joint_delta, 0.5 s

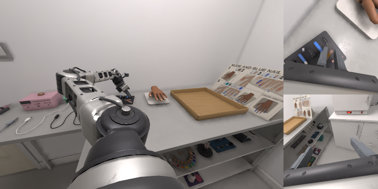R joints -4 60 47 135 -85 75 0, 379 -301 242, 76 50 -42, 55 -84 0, 110. L joints 79 130 -94 71 -60 58 -42, 97 764 53, 44 21 -87, 43 -90 0, 19. Torso joints 313. Base. Head 78 27. Camera 59 89 396, 19 87 -45, 98 -21 0

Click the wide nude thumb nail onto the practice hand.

L559435495350542648229500 B500500500
